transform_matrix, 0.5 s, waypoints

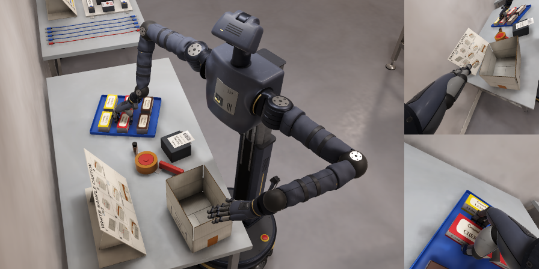R 285 -571 33, 7 7 -99, 73 -69 0, 49, tips 16 14 124, 21 78 125, 4 78 125, -13 77 121, -28 76 109. L 401 390 341, 0 0 -100, -50 87 0, 29, tips 55 -104 74, 27 -142 99, 4 -153 102, -17 -144 98, -40 -122 85. Base. Camera 1077 950 1648, -46 -53 -71, -76 65 2
right matrix: 0.681 0.728 0.071 0.285 0.725 -0.685 0.075 -0.571 0.103 0.001 -0.995 0.033; gripper: 0.049; thumb: 0.016 0.014 0.124; index: 0.021 0.078 0.125; middle: 0.004 0.078 0.125; ring: -0.013 0.077 0.121; little: -0.028 0.076 0.109
left matrix: -0.865 -0.501 -0.002 0.401 -0.501 0.865 -0.004 0.390 0.004 -0.003 -1.000 0.341; gripper: 0.029; thumb: 0.055 -0.104 0.074; index: 0.027 -0.142 0.099; middle: 0.004 -0.153 0.102; ring: -0.017 -0.144 0.098; little: -0.040 -0.122 0.085
base: 0.000 0.000 0.000

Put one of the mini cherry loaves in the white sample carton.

right matrix: 0.681 0.728 0.071 0.284 0.725 -0.685 0.074 -0.571 0.103 0.001 -0.995 0.067; gripper: 0.034; thumb: 0.015 0.029 0.122; index: 0.021 0.070 0.124; middle: 0.004 0.073 0.124; ring: -0.013 0.075 0.122; little: -0.027 0.076 0.109
left matrix: -0.865 -0.501 -0.002 0.401 -0.501 0.865 -0.004 0.391 0.004 -0.003 -1.000 0.341; thumb: 0.056 -0.105 0.075; index: 0.026 -0.143 0.097; middle: 0.005 -0.153 0.102; little: -0.040 -0.123 0.085
